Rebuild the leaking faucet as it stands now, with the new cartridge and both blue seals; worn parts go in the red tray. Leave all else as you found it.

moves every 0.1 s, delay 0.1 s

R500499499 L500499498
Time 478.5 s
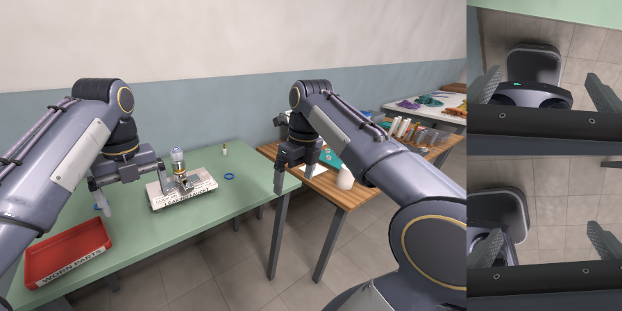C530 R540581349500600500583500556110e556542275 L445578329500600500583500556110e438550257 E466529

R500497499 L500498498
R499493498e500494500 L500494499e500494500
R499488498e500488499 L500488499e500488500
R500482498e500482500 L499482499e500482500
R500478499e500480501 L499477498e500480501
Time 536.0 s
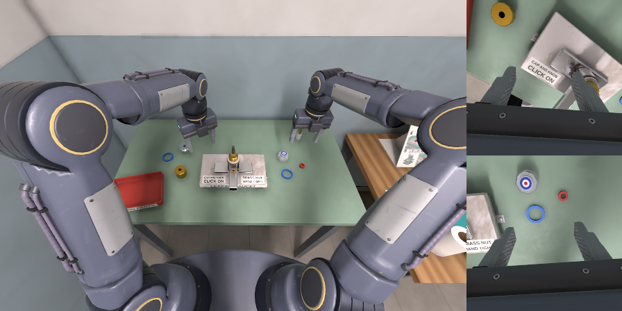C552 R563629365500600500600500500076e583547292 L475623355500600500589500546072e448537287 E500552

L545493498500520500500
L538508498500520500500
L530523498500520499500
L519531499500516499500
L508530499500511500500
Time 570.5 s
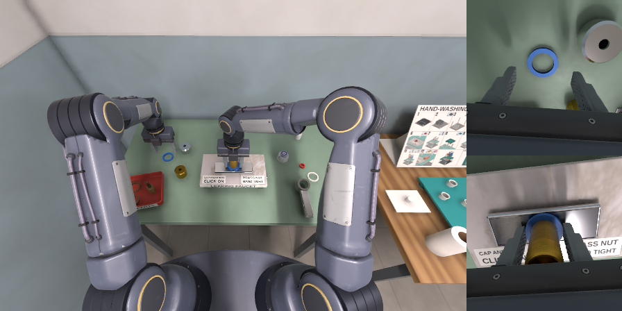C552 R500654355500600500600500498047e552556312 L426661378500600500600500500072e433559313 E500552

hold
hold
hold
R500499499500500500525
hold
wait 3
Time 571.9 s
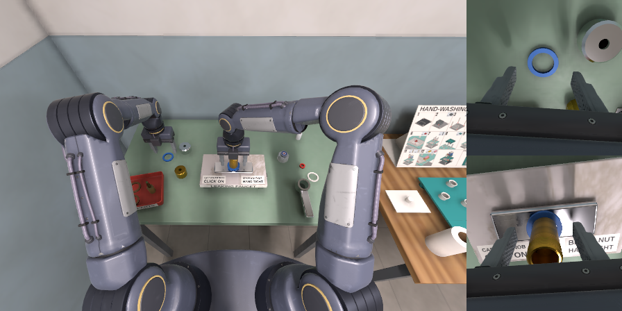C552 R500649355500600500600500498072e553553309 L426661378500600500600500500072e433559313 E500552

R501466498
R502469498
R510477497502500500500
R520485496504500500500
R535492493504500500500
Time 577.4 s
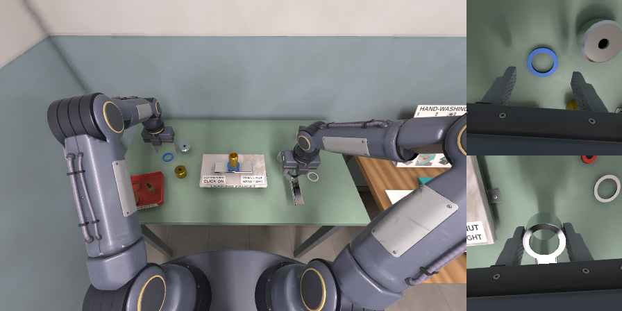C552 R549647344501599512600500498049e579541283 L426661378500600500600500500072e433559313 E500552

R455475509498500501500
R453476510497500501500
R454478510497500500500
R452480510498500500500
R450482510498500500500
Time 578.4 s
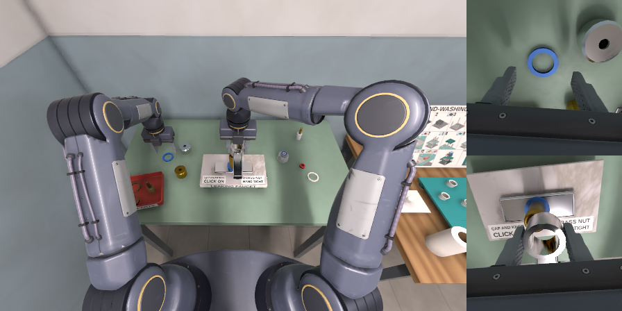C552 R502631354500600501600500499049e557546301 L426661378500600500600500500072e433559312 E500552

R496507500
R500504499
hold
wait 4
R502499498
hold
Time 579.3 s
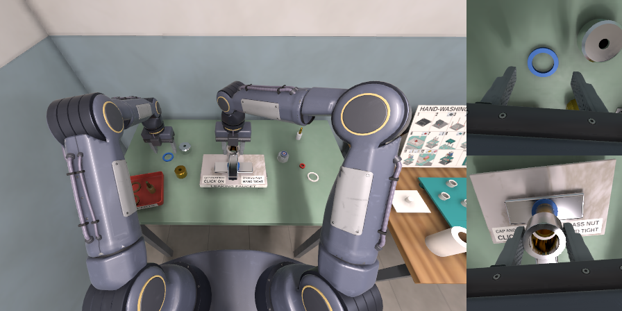C552 R499634355500600500600500499049e554549305 L426661378500600500600500500072e433559313 E500552

hold
hold
R500505499e502505505 L500514500
R500512499 L499527500
R501517500 L499526500
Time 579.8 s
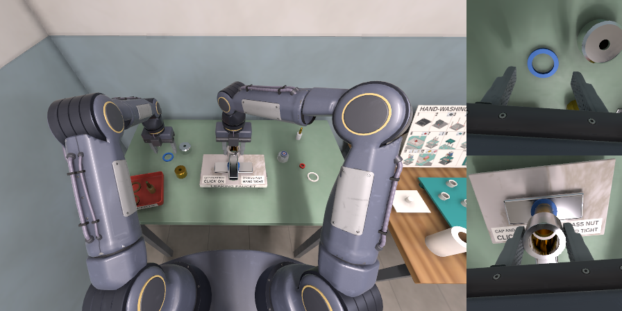C552 R500636355500600500600500499049e555550306 L426665378500600500600500500072e433562315 E500552

R501519500 L499515500
R501519499 L500507499
R501519498
R500519499
R500516499
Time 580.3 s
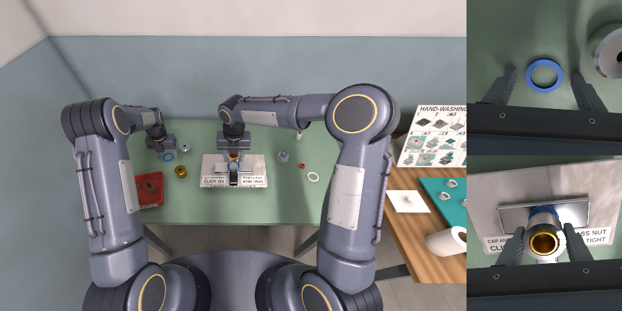C552 R500646355500600500600500499049e553552309 L426672378500600500600500500072e433564317 E500552

R501512499
R501508499
hold
R500502499
hold
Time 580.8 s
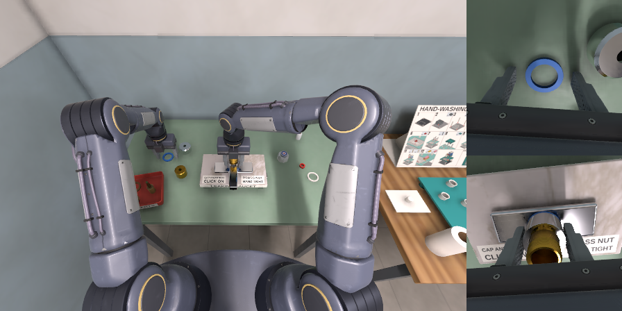C552 R500651355500600501600500499048e552554311 L426672378500600500600500500072e433564317 E500552

hold
R501499499500500500500
hold
R500499499
hold
R501499499
L501499499
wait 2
R501499499500500500524 L500499499500500500460
L500499499500500500460
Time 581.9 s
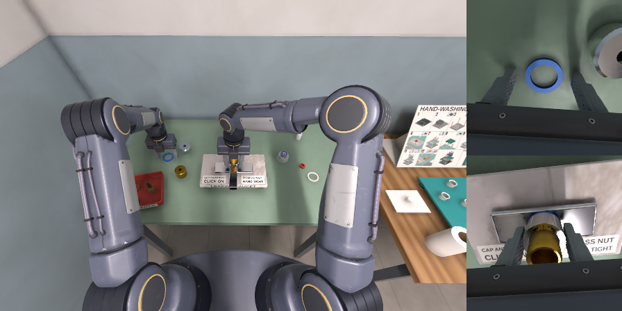C552 R500651355500600501600500499048e553554310 L426672378500600500600500500072e433564317 E500552

L501499499500500500460
hold
L501499499500500500460
L500499499500500500460
R500498499 L500498499500500500490
R500494498499500500500 L500495499500500500490
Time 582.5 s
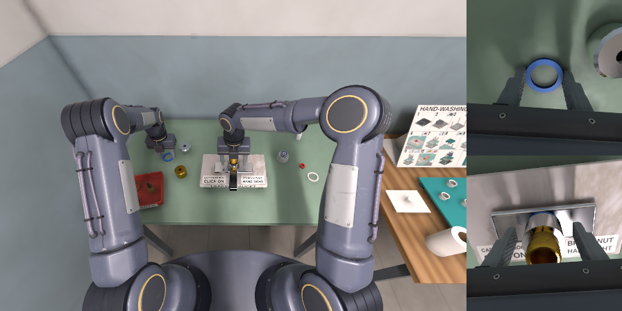C552 R500651355500600501600500499072e553554310 L426671378500600500600500500047e433564317 E500552

R500488498 L502490499500500500490
R500479499 L508482497
R502472499 L515476494
R508468498 L524472492
R517468499 L531469490
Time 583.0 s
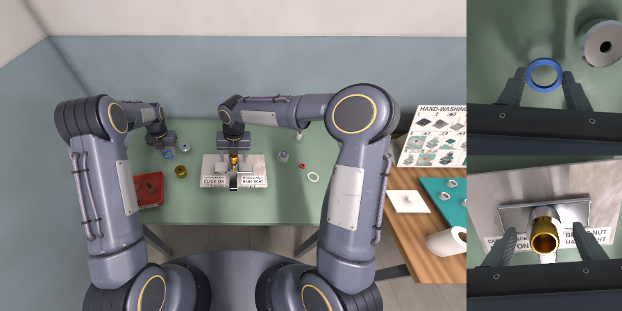C552 R500643355500600500600500499072e554551307 L429665377500600500600500500047e434560313 E500552

R532474499 L535469489
R545484497 L535471487500501500500
R553495497 L535473487
R556502497 L537473487
R555508497 L538476488
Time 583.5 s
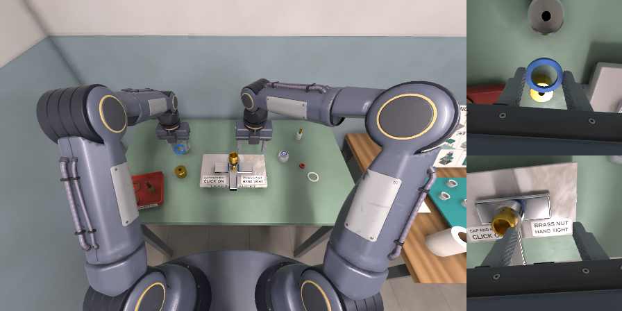C552 R522632354500600500600500499072e568544296 L449648371500600500600500499047e443547303 E500552

R555512497e527500487 L538478487
R556515497 L539478487
R554518497500499500500 L540480486
R552520497 L540483486
R551522498 L541486486
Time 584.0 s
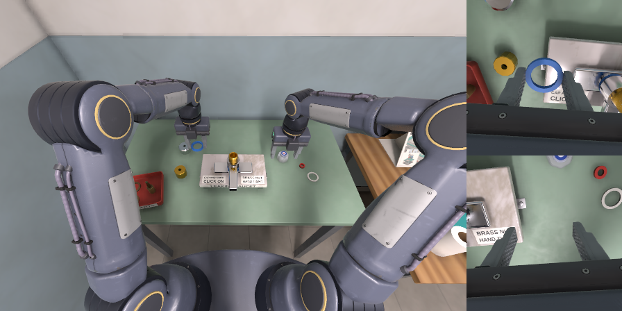C552 R548639353500600500600500499072e579544290 L468637365500600500600500499047e449543297 E500552

R551525498 L543489485
R547528497 L542494485
R545532497 L542499486500501500500
R540534498 L539504487
R527531499 L529507490
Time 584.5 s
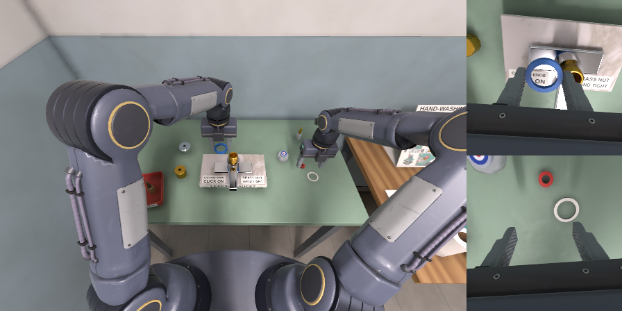C552 R577656352499600500600501500072e589551291 L493633357500600500600500498047e460542294 E500552

R513524498 L517506493
R504511499 L507503496
R500502499
L499500499
hold
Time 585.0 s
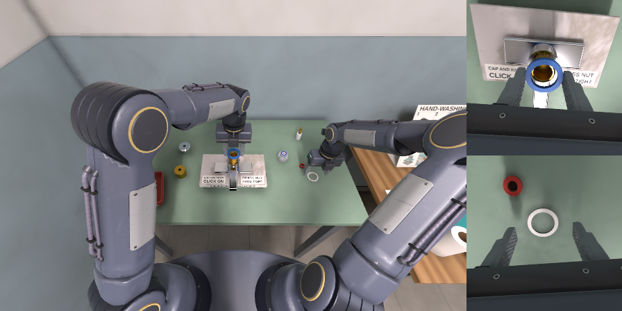C552 R583665352500600500600500500072e591554294 L500635355500600500600500498047e463542294 E500552

hold
hold
R498499500 L498499499
L497499499
R498499499
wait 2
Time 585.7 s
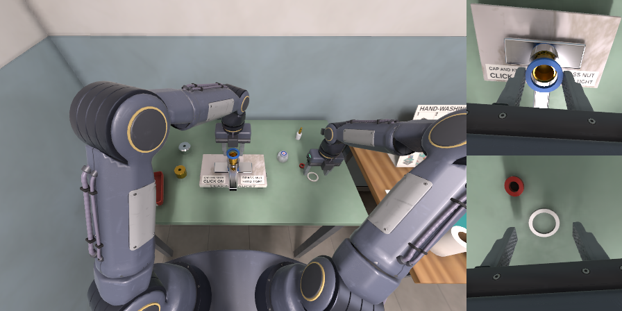C552 R582665352500600500600500500072e591554294 L499636355500600500600500498047e463542294 E500552

hold
R499500499 L499501499
R499502499 L499503499
R499504499 L499504499
R499505499 L499503499
R499505500 L499502498
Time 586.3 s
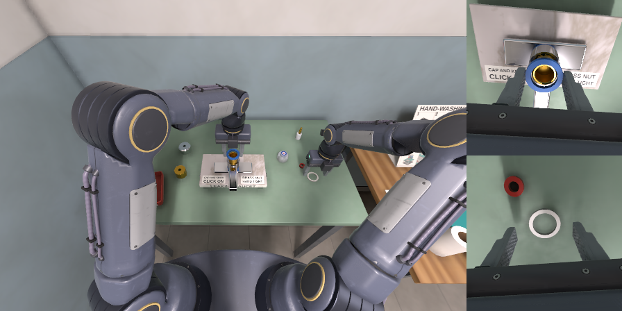C552 R582666352500600500600500499072e591554294 L499637355500600500600500498047e463542294 E500552

R500505500 L499502498
R500504499 L500502499
R499505499 L500503499
R499505499 L499505499
R499505500 L499506499
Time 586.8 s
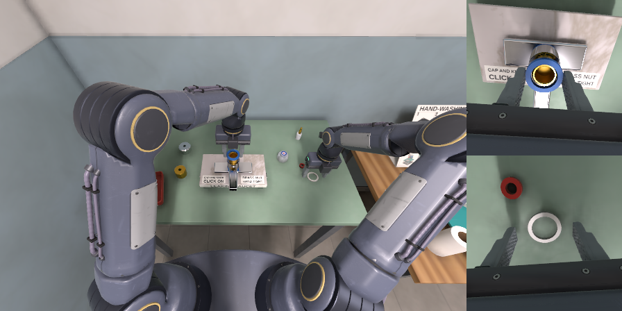C552 R582669352500600500600500500072e591556296 L499638355500600500600500498047e463543295 E500552

R499504500 L499508499
R499503499 L499509499
R500501499
hold
hold
hold
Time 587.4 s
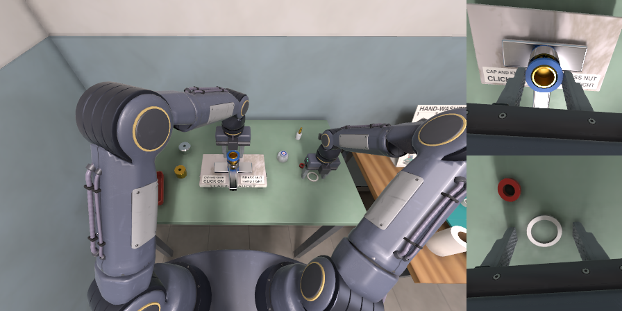C552 R582671352500600500600500500072e591557298 L499639355500600500600500498047e463543296 E500552

L499510499
L499515499
L499517498
L499516498
L499514499
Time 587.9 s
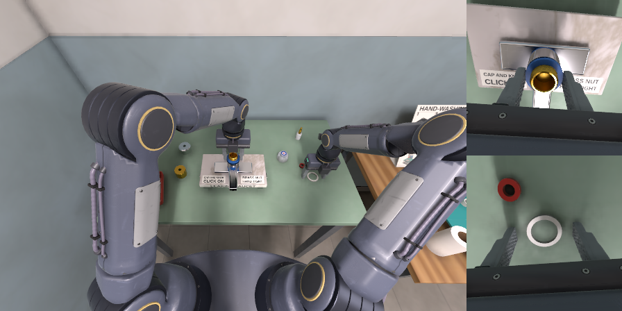C552 R582671352500600500600500500072e591557298 L499643355500600500600500498047e464544297 E500552

L499513499
hold
hold
L499500500500500500500
hold
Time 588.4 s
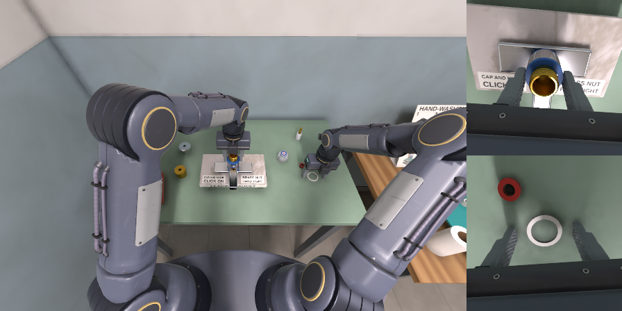C552 R582671352500600500600500500072e591557298 L499644355500600500600500498047e465545298 E500552

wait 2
L499499499
hold
L499499499500500500500
hold
R499499499500499500470 L499499499500500500525
hold
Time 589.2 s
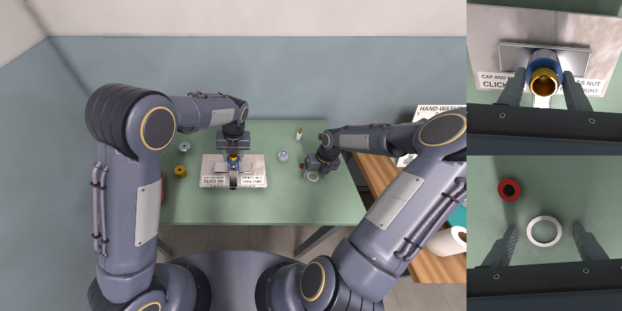C552 R582671352500600500600500500072e591557297 L499644355500600500600500498047e464544297 E500552

hold
hold
hold
hold
hold
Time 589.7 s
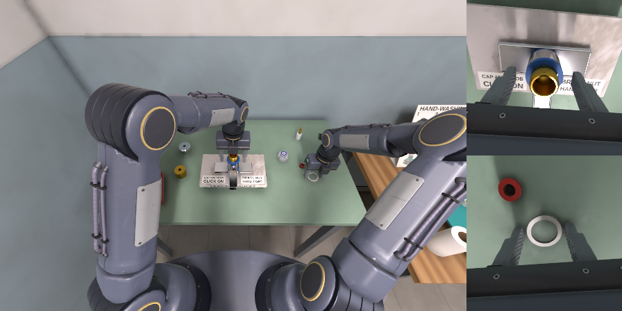C552 R582671352500600500600500500047e591557297 L499644355500600500600500498072e464544297 E500552

R499499499500500500495
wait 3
R499497499 L499494499
R499492499 L499486499
R493485500 L495478498500493500500
R483479500 L489472498500484500500
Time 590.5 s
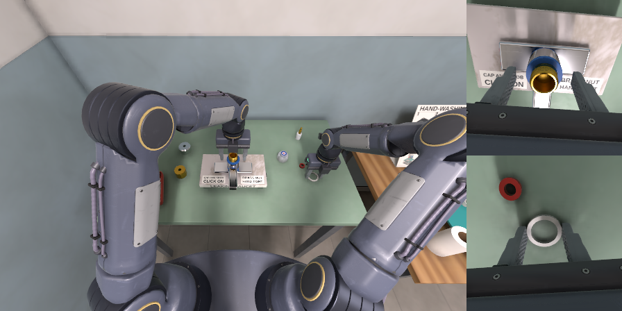C552 R582669352500600500600500500045e591555296 L499640355500600500600500499072e463543295 E500552

R471473500500501499500 L478474500500477500500
R462468500 L466482500500473500500
R457467500 L455495500500473500500
R456468500 L449505500500475500500
R455470501 L448514501500477500500
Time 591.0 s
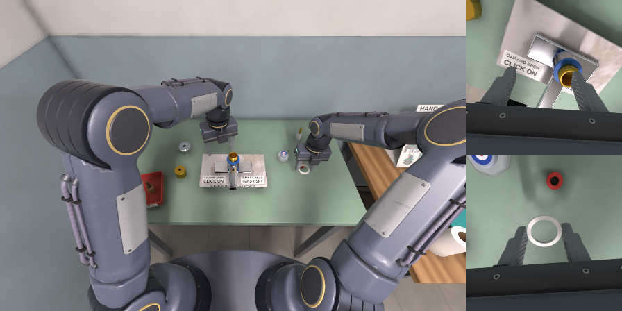C552 R564654353501600500600499499045e582547292 L483632355500600500590500543072e456538289 E500552

R454471501 L450520501500478500500
R453473500 L452525500500480500500
R453474500 L455529500501482500500
R452477501500501501500 L458533500501483500500
R450479501e483501510 L461537500500482501500
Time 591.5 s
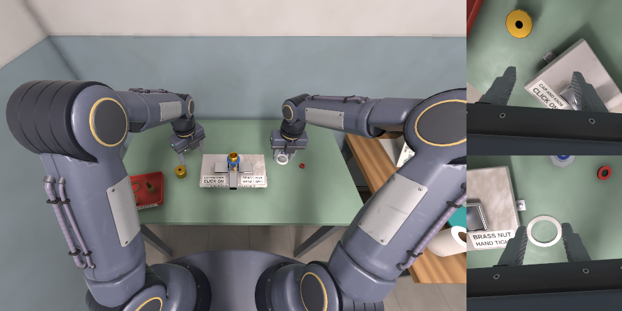C552 R540639353501600500600499499045e573544293 L457645356501600500568499574072e449540294 E500552

R449483500 L468534500500485501500
R449487501 L479525500500490500500
R447492500 L487515499500494500500
R448499500
R456504500 L500500499
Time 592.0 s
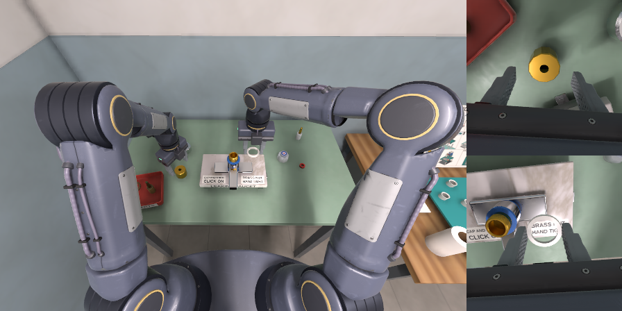C552 R514632354500600500600500498045e563545299 L445659356500600500551500586072e448545300 E500552

R469507500
R483506500
R493503500
R499500499
hold
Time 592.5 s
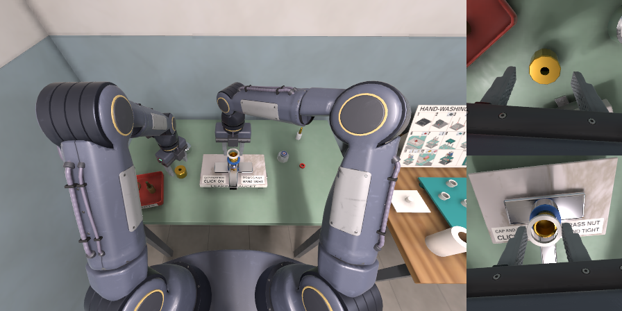C552 R499635355500600500600500499045e553548304 L445659356500600500551500586072e448545300 E500552

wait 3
R502500499 L501499499
hold
hold
L501500499
hold
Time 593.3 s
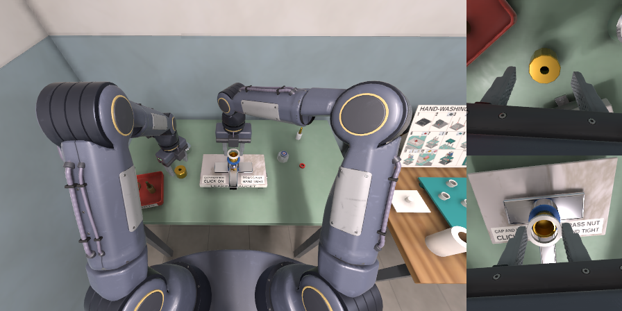C552 R500635354500600500600500499045e553548304 L445659356500600500551500586072e448545300 E500552

R501500499
R501504499
R500509499
R500512499
R501512499
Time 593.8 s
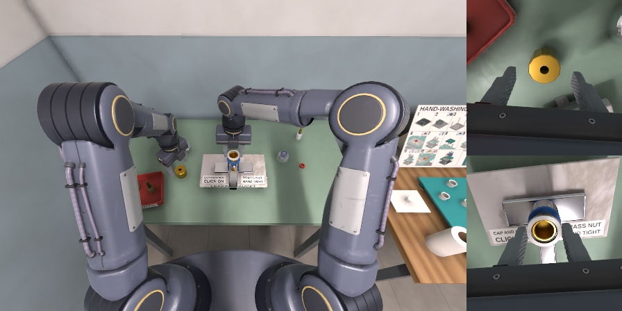C552 R500638354500600500600500499045e553549305 L445659356500600500551500586072e448545300 E500552

R501510500
R500507499
R500504499
hold
hold
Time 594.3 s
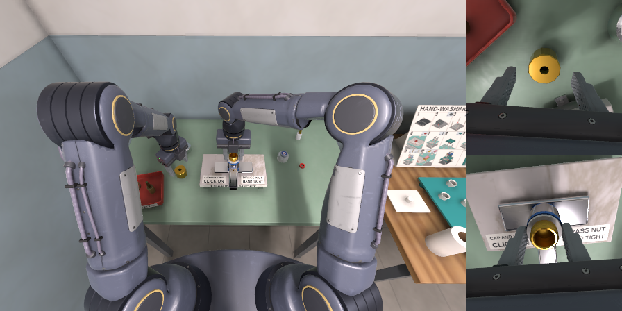C552 R500642355500600500600500498045e552550307 L445659356500600500551500586072e448545300 E500552

R501499499500500500527
hold
hold
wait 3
R500498499
R500493499
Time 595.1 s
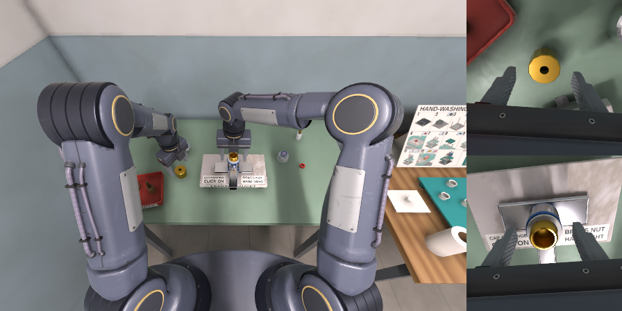C552 R500642355500600500600500498072e552550306 L445659356500600500551500586072e448545300 E500552

R501486500501500500500
R507480504
R515478509502500500500
R528484518503500500500e517500498
R540491526503500500500
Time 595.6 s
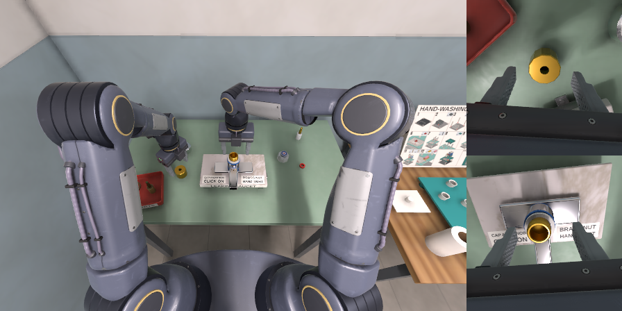C552 R504634358500600502600500499072e557548304 L445659356500600500551500586072e448545300 E500552

R546498530502500500500
R546503530502500500500
R547507531502499500500
R547508531502499499500 L500499499
R547510530502500499500
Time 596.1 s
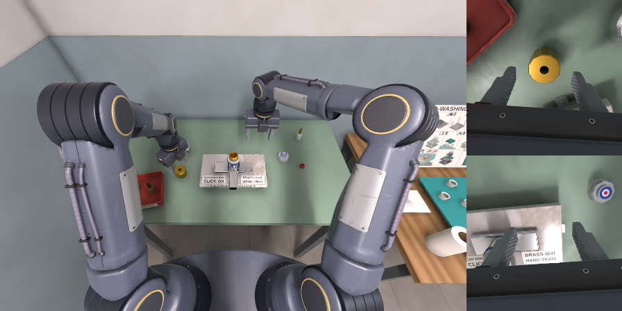C552 R529635375500600506600500499072e567553307 L445659356500600500551500586072e448545300 E500552

R546511529502500500500
R547511530502500500500
R546511530502500500500
R546511531502500500500
R546511530502500500500
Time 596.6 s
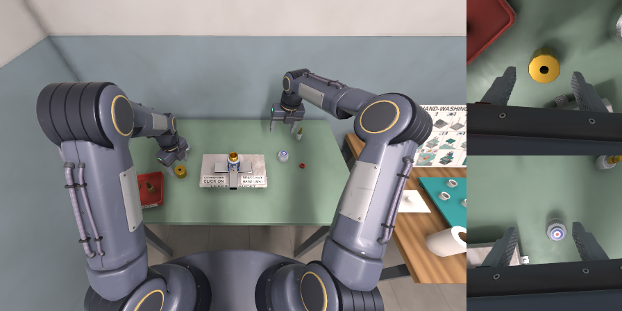C552 R554641391500600509600500500072e574563314 L445659356500600500551500586072e448545300 E500552

R545510529502500499500
R543509528502500499500
R534506523502500500500
R524503516502500500500
R512501507
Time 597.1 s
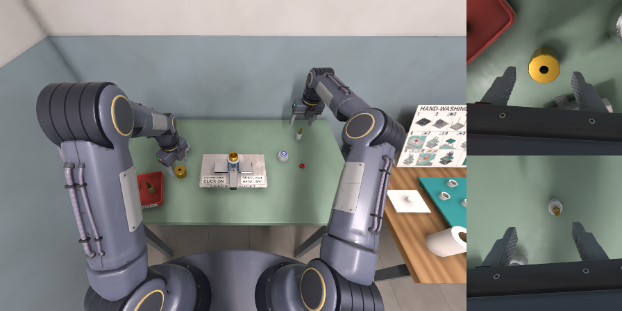C552 R576646406499599511600501500072e576578322 L445659356500600500551500586072e447545300 E500552

R503500501
hold
hold
hold
hold
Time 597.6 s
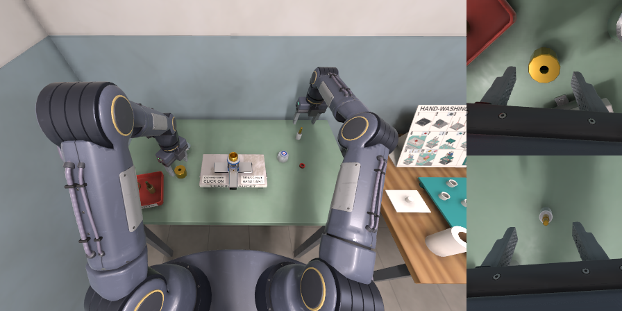C552 R578646407500599512600500500072e576579322 L445659356500600500551500586072e448545300 E500552

hold
R498499498
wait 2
R500500499500500500461
R502510500
R503522501
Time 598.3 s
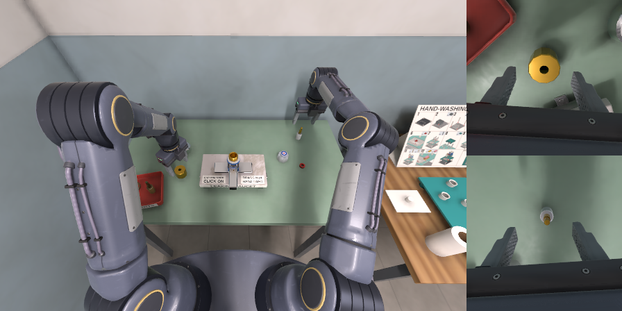C552 R577646407500599512600500500072e576579322 L445659356500600500551500586072e448545300 E500552

R502528501
R500528499
R500522498
R500514498
R500506499
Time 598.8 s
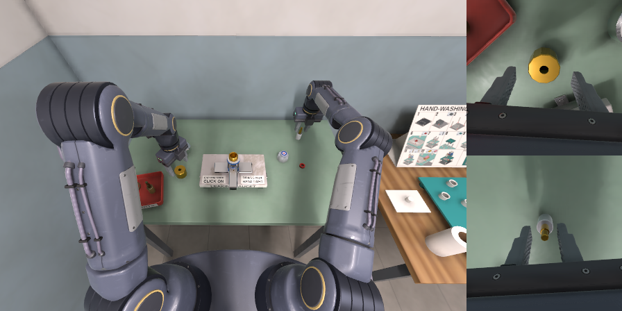C552 R578660408500599512600500500033e577585324 L445659356500600500551500586072e448545300 E500552

hold
hold
hold
R499498499500500500467
hold
hold
